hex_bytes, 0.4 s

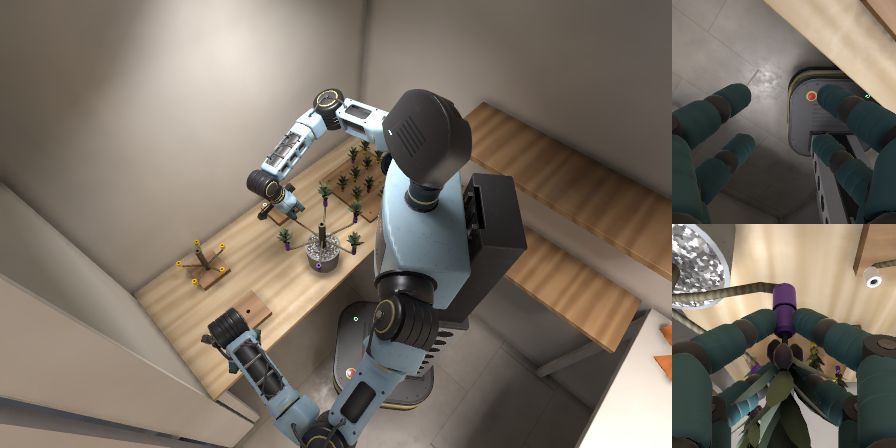R -128 988 720, 31 91 28, -66 -1 75, 6, tips 18 -11 130, 19 12 130, -19 6 128, -19 -5 128. L -224 1007 255, 0 100 0, 11 0 99, 39, tips 19 27 131, 19 -28 131, -19 -28 131, -19 28 131. Base. Camera 1201, 1 83 56, 100 -1 0

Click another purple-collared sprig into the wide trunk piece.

7FC800800800800800FFF80676284C80D8F688C8008A8860800759860805802802800800800A64800800800800800800800800800800800800800800800
